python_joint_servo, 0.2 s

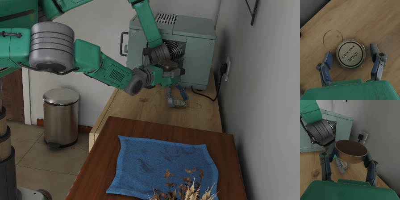R joints 101 -10 56 73 127 -30 -11, 575 280 188, 39 92 -1, 92 -39 1, 71. L joints 126 17 -7 97 94 -17 50, 620 391 14, 54 -21 -82, -36 -93 0, 96. Torso joints 249. Camera 779 -889 592, -20 89 -41, 96 26 10
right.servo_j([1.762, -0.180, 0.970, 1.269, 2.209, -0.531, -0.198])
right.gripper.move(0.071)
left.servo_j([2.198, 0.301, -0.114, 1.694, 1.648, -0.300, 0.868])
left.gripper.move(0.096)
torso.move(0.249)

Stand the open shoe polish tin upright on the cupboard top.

right.servo_j([1.763, -0.179, 0.970, 1.270, 2.209, -0.531, -0.199])
right.gripper.move(0.055)
left.servo_j([2.203, 0.300, -0.116, 1.696, 1.639, -0.302, 0.877])
